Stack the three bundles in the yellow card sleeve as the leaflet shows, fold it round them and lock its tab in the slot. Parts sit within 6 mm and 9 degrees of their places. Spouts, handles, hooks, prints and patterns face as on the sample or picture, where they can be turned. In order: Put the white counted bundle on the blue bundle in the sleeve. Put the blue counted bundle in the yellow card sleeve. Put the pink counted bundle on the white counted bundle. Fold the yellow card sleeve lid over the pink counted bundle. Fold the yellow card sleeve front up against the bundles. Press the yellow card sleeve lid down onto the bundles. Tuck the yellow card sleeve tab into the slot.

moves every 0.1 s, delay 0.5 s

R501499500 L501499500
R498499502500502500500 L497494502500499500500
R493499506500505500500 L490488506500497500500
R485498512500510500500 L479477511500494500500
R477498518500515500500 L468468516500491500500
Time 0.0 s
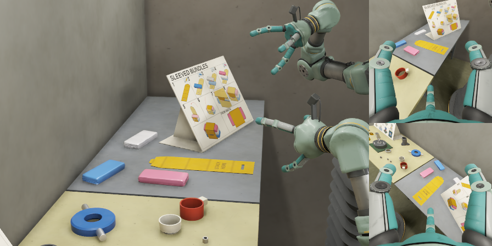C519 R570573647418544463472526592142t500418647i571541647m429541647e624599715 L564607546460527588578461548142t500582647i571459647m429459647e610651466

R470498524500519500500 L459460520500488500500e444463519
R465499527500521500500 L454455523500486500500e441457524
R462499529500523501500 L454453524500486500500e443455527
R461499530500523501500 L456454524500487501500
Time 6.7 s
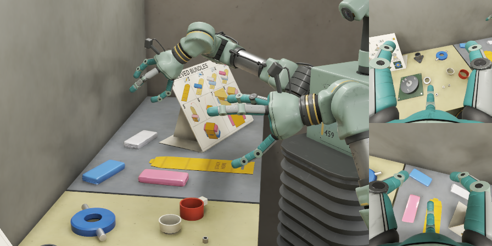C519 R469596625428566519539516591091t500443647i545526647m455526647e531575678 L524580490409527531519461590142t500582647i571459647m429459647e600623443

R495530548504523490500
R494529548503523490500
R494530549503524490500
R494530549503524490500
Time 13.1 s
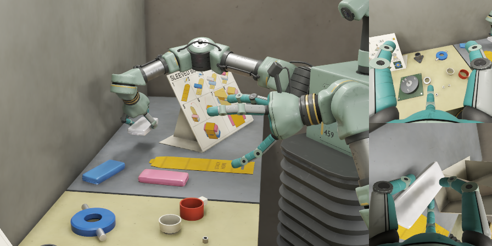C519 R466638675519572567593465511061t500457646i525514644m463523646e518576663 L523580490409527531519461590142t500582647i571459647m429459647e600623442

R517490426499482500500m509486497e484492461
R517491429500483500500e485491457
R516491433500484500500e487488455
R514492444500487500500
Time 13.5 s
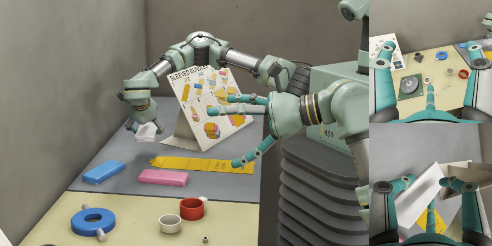C519 R471636652505571570589465528061t500457646i525514644m463523646e516571658 L523580490409527531519461590142t500582647i571459647m429459647e600623442

R511493457499490500500
R508495474499494500500
R505497487
hold
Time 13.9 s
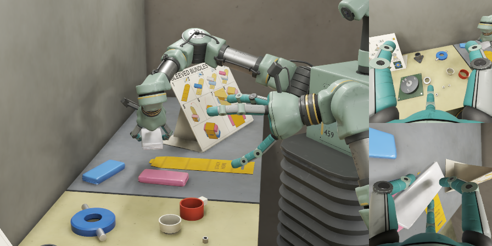C519 R475633629492572569582465545061t500457646i525514644m462522646e511567647 L523580490409527531519461590142t500582647i571459647m429459647e600623443

hold
hold
hold
hold
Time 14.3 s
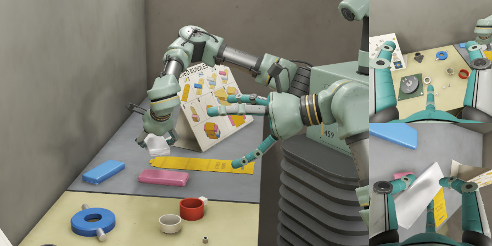C519 R478631613483572568576465555061t500457646i525514644m462522646e509564636 L524580490409527531519461590142t500582647i571459647m429459647e600623442

hold
R500499501
R500499502
hold
R501499501
hold
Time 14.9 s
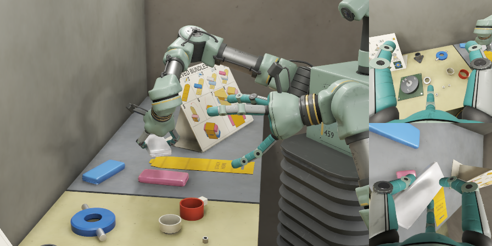C519 R479631612483572567575465556061t500457646i525514644m462522646e509564635 L524580490409527531519461590142t500582647i571459647m429459647e600623442

hold
B500500499
B500502494
B500504486
B499506477
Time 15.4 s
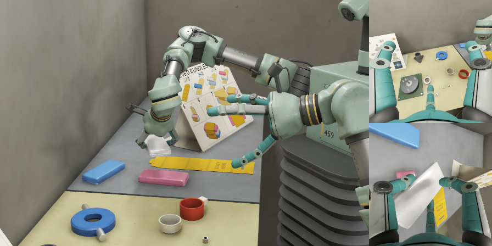C519 R478632612483572567575465556061t500457646i525514644m462522646e509564635 L524580490409527531519461590142t500582647i571459647m429459647e600623442

B499508469
B499510462
B499512454
B499513447
B499515440
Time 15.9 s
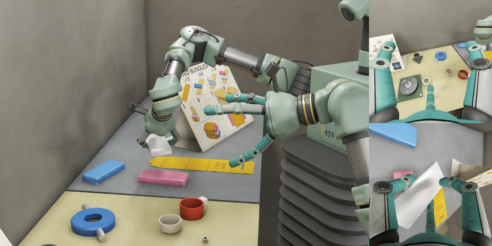C519 R480632615485572568576465554061t500457646i525514644m462522646e510564637 L522580492410527533521461590142t500582647i571459647m429459647e598623442

B499517434
B498519428
B498520424
B498520420
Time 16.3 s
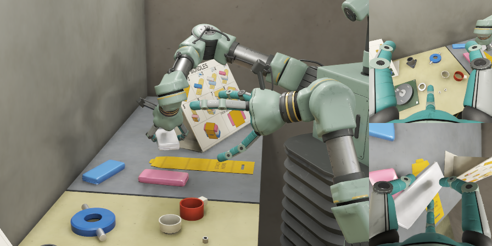C519 R488632628492572569582465546061t500457646i525514644m462522646e520564645 L516580500414527543531461587142t500582647i571459647m429459647e587623443

B499521416
B499522413
B499523411
B499523410
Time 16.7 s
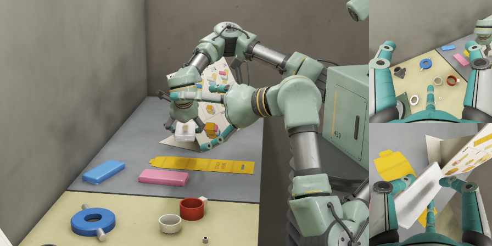C519 R505632647505572569589465529061t500457646i525514644m462522646e538564657 L509580516423527558546461579142t500582647i571459647m429459647e568623446

B499524409
B498524409
B498523410
B499522412
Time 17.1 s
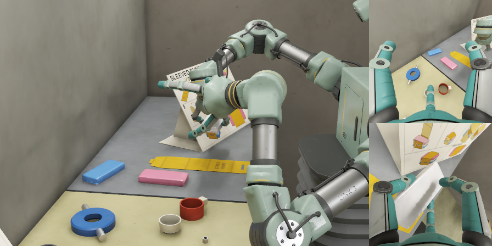C519 R531632665521572566593465508061t500457646i525514644m462522646e565564668 L504580538439527574564461566142t500582647i571459647m429459647e546623456

B499522415
B499521419
B499520423
B499519427
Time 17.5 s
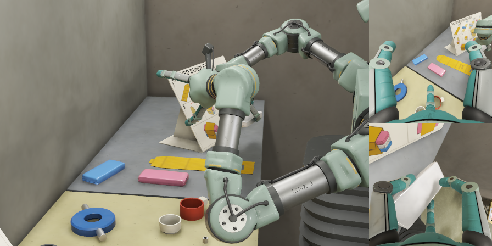C519 R562632678537572559592465484061t500457646i525514644m462522646e596564672 L504580561460527587578461548142t500582647i571459647m429459647e524623471

B498517432
B498516438
B499514445
B499513452
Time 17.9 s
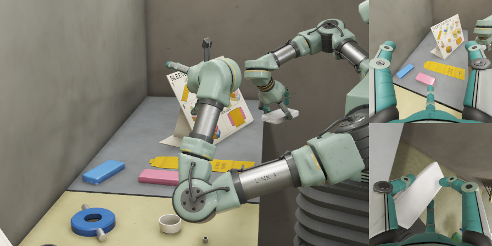C519 R593632683550572548586465463061t500457646i525514644m462522646e625564669 L510580583481527594587461529142t500582647i571459647m429459647e508623491

B499510459
B499508467
B499506475
B499505483
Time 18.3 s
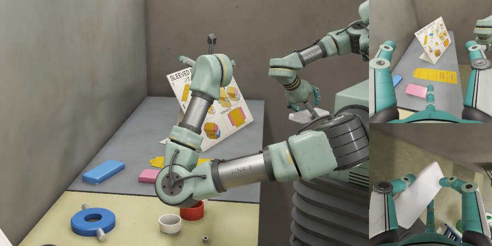C519 R618632681558572538578465448061t500457646i525514644m462522646e648564661 L518580598499527596591461512142t500582647i571459647m429459647e499623509

hold
hold
hold
hold
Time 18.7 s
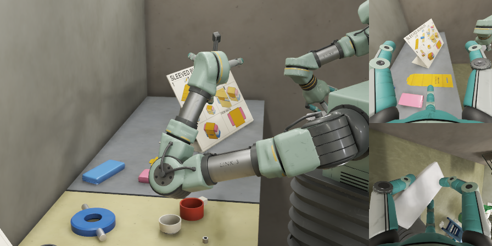C519 R633632678562572532572465439061t500457646i525514644m462522646e661564654 L524580606509527596592461502142t500582647i571459647m429459647e495623521

hold
hold
hold
Lt500503499i502499499m498499499
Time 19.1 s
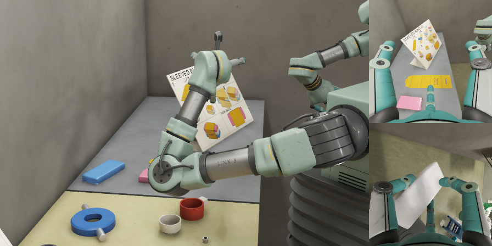C519 R635632677562572531570465438061t500457646i525514644m462522646e665564652 L525580608512527596592461500142t500582647i571459647m429459647e494623524

Lt500511494i510495495m490494495
Lt500520487i518490488m482490488
Lt500522483i520488484m480488484
Lt500517486i515491487m485491487
Lt500508493
hold
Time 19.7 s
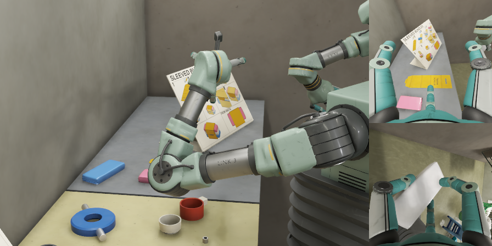C519 R635632677562572531570465438061t500457646i525514644m462522646e664564652 L525580608511527596592461500142t500583646i571459646m429459646e494623524

hold
L492504500499498502500t500498501i498501501m501501500
L483510502497496504500t500494504i495503504m504503503
L469518504494493507500t500495504i495503504m505503504
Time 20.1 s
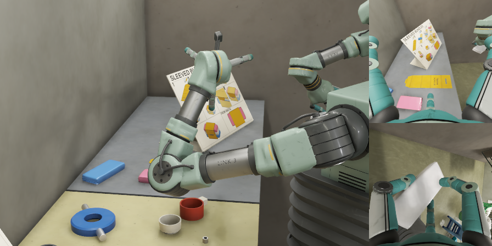C519 R635632677562572530570465438061t500457646i525514644m462522646e664564652 L525580608511527596592461500142t500607629i592447632m408447632e494623524

L459524506492491509500t500496503i495503503m505503503
L451530508491489511500i499501501m502501501
L446533509490487512500t500495503i495503503m505503504
L444535509489486512500t500499501i499501501m501501501e497500487
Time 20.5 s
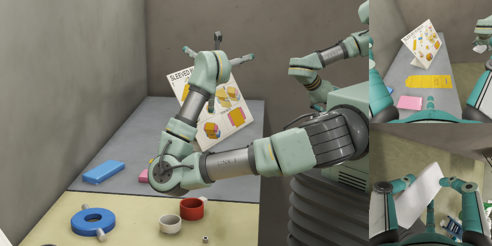C519 R635632677562572530570465438061t500457646i525514644m462522646e664564652 L524581608511528596592462501142t500608628i593446631m406446630e494623524

L443535509489486513500t500497502i495503503m505503503e497498490
L443535510489486513500t500501500i499500501m500500499e495493489
L443535510489487513500t500499501i501499499m499499499e495490491
L443535510489486513500e494486492
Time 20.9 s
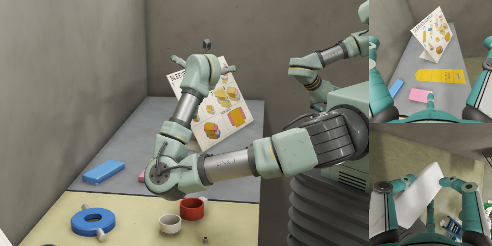C519 R635632677562572530570465438061t500457646i525514644m462522646e664564652 L513587610501535594595469511142t500604632i588449634m412449634e492623518

L443535509489487513500e495485496
L443535510489486513500e493478497
L443535510489487513500e492469499
L443535510490486513500e491457502
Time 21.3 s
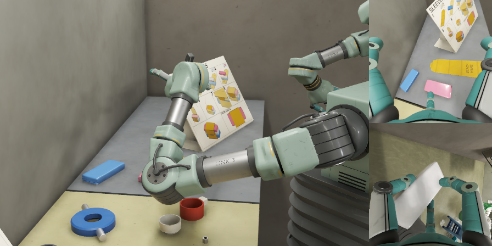C519 R635632677562572531570465438061t500457646i525514644m462522646e664564652 L495599613482544588595484527142t500601634i585451636m415451636e491622514

L443536510490486513500e493451509
L442536509490486513500e496449517
L442536509489487513500e501455529
L442536509489487513500e506464538
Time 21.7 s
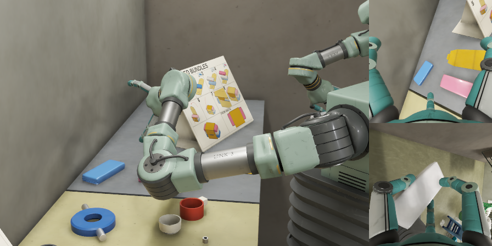C519 R635632677562572531570465438061t500457646i525514644m462522646e664564652 L474612617461551577590504543142t500600634i587450635m413450634e489617511

Re497501500 L443535509489487512500e511476547
L448535509490488511500e514489550
L456535507492489510500e517502548
L471532505495493507500e514509537
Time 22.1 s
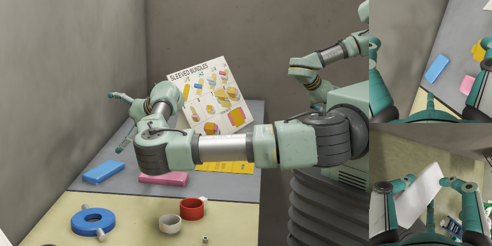C519 R635632677562572531570465438061t500457646i525514644m462522646e664564652 L455624621443552564581521555142t500600634i587450635m413450634e486603512

L485528503497496504500e511512528
L496520500e507509515
hold
hold
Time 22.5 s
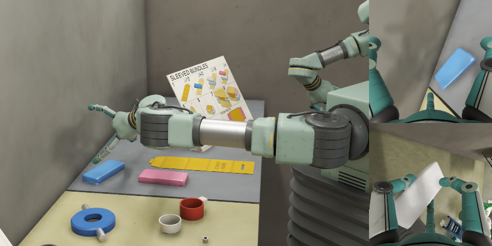C519 R635632677562572531570465438061t500457646i525514644m462522646e664564652 L439635623430551551571536561142t500600634i587450635m413450634e488593524

hold
hold
hold
L501499499
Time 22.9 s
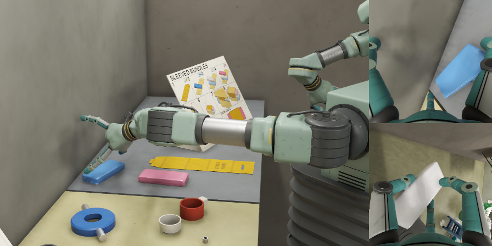C519 R635632677563572530570465438061t500457646i525514644m462522646e664564652 L431645625424549543564543563142t500600634i587450635m413450634e492595533

L501500499
L501508499
L501516499
L501523499e506508511
L501524499e506508514
L501517499e506503511
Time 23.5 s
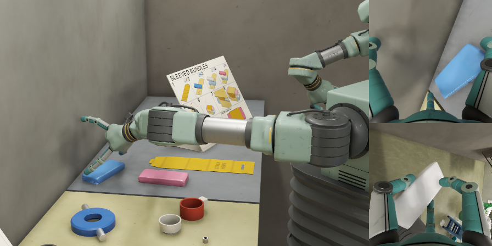C519 R635632677562572530570465438061t500457646i525514644m462522646e664564652 L431645625424549543564543563142t500600634i587450635m413450634e492595533

Le504504506
hold
Lt500496503i497502503m503502503
Lt500489508i490506508m510506508
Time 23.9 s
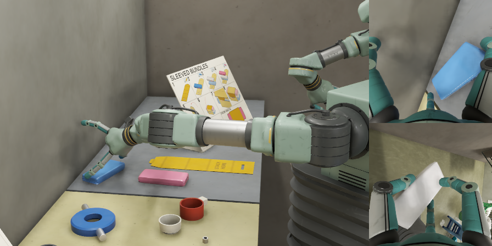C519 R635632677562572530570465438061t500457646i525514644m462522646e664564652 L431649625424549543564543563142t500600634i587450635m413450634e492598534

Lt500489509i489506509
L500500499t500489508i489506508m511508509
Lt500487508i490506506
Lt500499500i494503504m500505501
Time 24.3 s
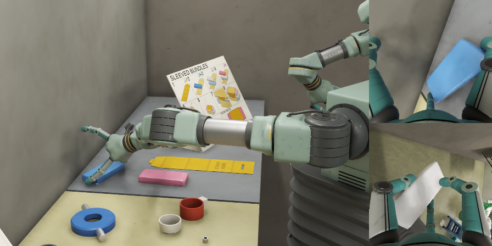C519 R635632677562572531570465438061t500457646i525514644m462522646e664564652 L431654625424549544564543563142t500600634i587450635m413449634e493598536

L500502498500501501500t500497501i498501501m505508504
L500502498t500494503i495503502m510511507
Lt500489505i491506503m514513509
Lt500488505i490506503m515513509
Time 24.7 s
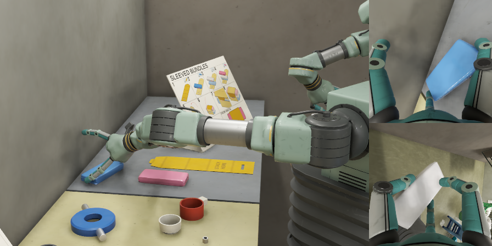C519 R636632677562572530570465438061t500457646i525514644m462522646e664564652 L431653625424549544564543563142t500594640i577456643m419448638e493598536

Lm513513508
Li496502501m511515507
hold
hold
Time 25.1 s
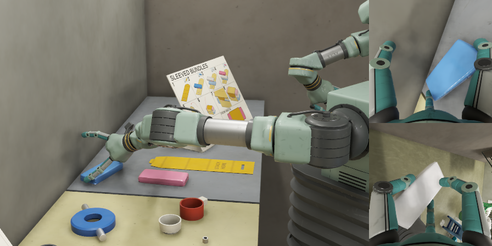C519 R636632677562572530570465438061t500457646i525514644m462522646e664564652 L431653625424549544564543563142t500593640i571459647m419448639e493598536

hold
hold
L500491498m509516507
L501479499
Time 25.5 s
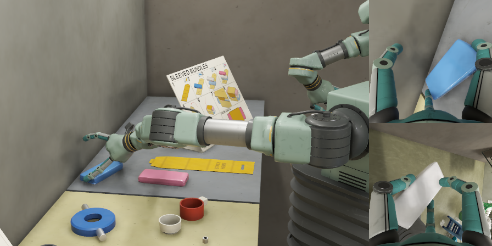C519 R636632677562572530570465438061t500457646i525514644m462522646e664564652 L431653625425549544565543563142t500591641i560465650m423448640e493598536

L501461502
L503448507
L507443519t500487506i495503501m515509507
L512444532500501500500t500498502i510494497m500498501
L517451544t500501500m497496499
L515466537
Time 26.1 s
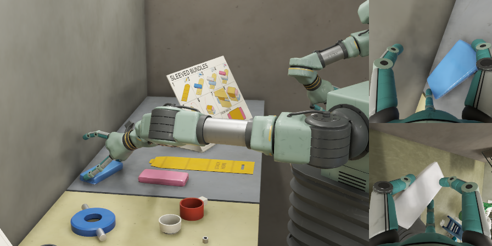C519 R635632677563572530570465438061t500457646i525514644m462522646e664564652 L431651625425549544565544563142t500589642i560465650m425452642e493597535

L511481523
hold
hold
hold
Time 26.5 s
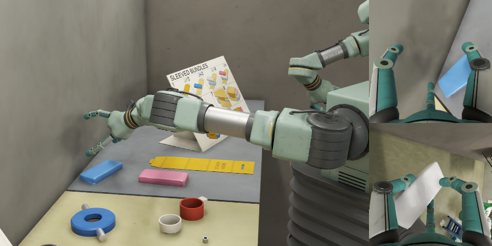C519 R635632677563572531570465438061t500457646i525514644m462522646e665564652 L433634632425548544565544562135t500578648i563463649m434462648e494588538

hold
hold
L498503492t500506498i505497497m495497498
L494508485t500514492i512493492m488493492
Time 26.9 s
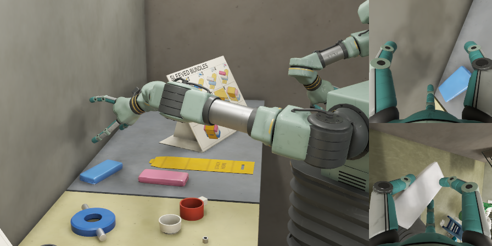C519 R636632677562572530570465438061t500457646i525514644m462522646e664564652 L436628640425549544565544562142t500580647i570460647m431460647e499585546

L490514476t500517490i514492490m486492490
L487518471
L487521469t500505496
L487522471t500501499
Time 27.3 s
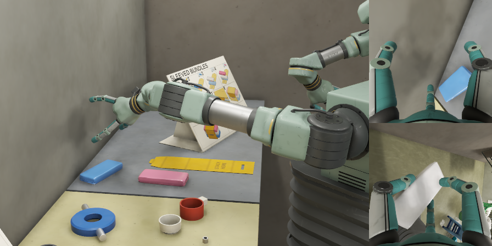C519 R635632677562572530570465438061t500457646i525514644m462522646e665564652 L436628640425548545565544562142t500581646i570460647m430460647e499584546

L490523476
L493523482
L496521489
L498519493
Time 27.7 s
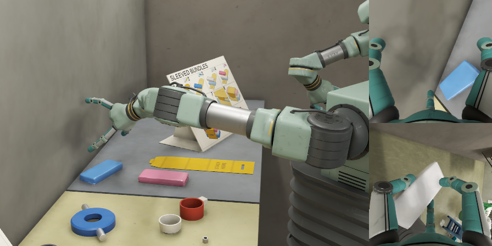C519 R636632677562572530570465438061t500457646i525514644m462522646e665564652 L433631635425548545565544562142t500597637i583452638m418452638e496586541

L500513496
hold
hold
hold
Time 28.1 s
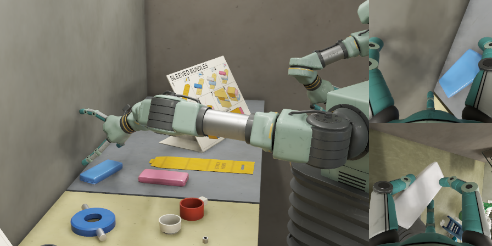C519 R635632677562572530570465438061t500457646i525514644m462522646e665564652 L429640627425548545565544562142t500598636i585451637m416451636e493589535

hold
hold
L501498499
hold
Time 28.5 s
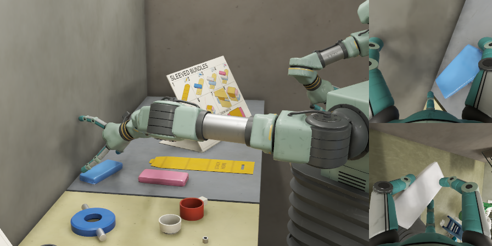C519 R635632677563572530570465438061t500457646i525514644m462522646e665564652 L429644626425548545565544562142t500598636i585451637m416451636e492593534

hold
L501507499
L501516499
L502524499500501500500
L501524499
L501517498
L501509498
hold
Lt500495504i496503504m503502503
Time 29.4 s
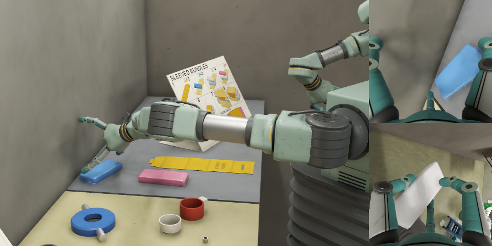C519 R635632677562572530570465438061t500457646i525514644m462522646e665564652 L429645626425548545565544562142t500598636i585451637m416451636e493594535

Lt500487509i489506509m510506508
Lt500487508i488507508
Lt500500499i487507506m499501499
Lt500497500i497502501m505507503
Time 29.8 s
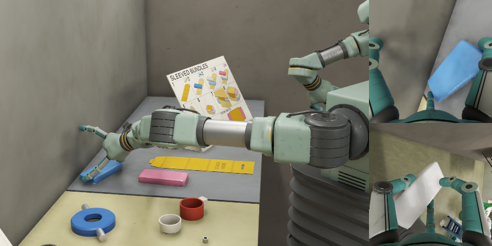C519 R635632677563572530570465438061t500457646i525514644m462522646e665564652 L429653626425549545566544561142t500598636i585451637m416451636e493598536

Lt500494503i496502502m509510506
Lt500490505i493504503m513511508
hold
Lm510511506
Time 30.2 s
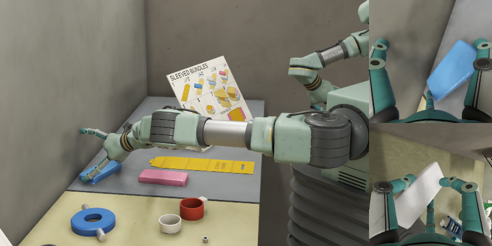C519 R636632677562572531570465438061t500457646i525514644m462522646e665564652 L429653626425549545566544561142t500593641i579455642m418450638e493598536

Lt500491504
hold
hold
hold
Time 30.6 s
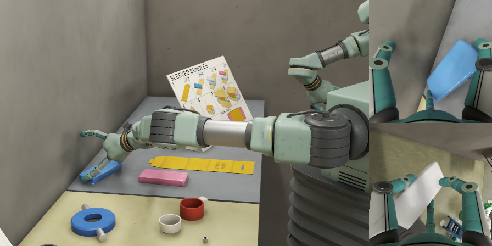C519 R635632677562572530570465438061t500457646i525514644m462522646e664564652 L429653626425549545566544561142t500592640i569460647m420450639e493598536

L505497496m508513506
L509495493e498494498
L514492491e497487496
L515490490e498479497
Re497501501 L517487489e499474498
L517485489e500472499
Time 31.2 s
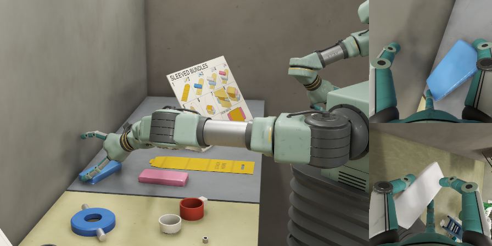C519 R635632677562572530570465438061t500457646i525514644m462522646e664564652 L429653626425549545566544561142t500592641i564463648m421450639e493598536

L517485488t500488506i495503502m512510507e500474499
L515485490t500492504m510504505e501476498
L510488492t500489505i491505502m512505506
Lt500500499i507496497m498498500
